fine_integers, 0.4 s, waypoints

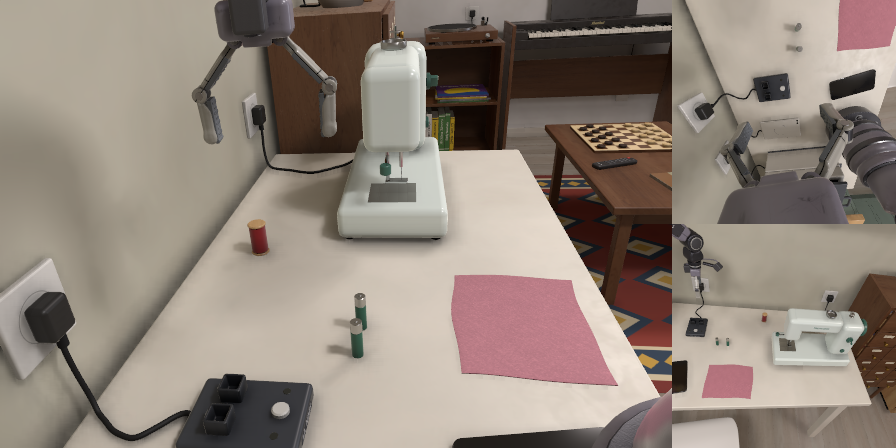R 270 253 1040, 0 0 -100, 13 -99 0, 83. Camera -118 137 1156, 88 15 -45, 14 -99 -7
26995,25267,103990,-31348,-2010,11,8301

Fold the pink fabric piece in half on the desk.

31120,18208,97767,-30181,-8629,39,7203
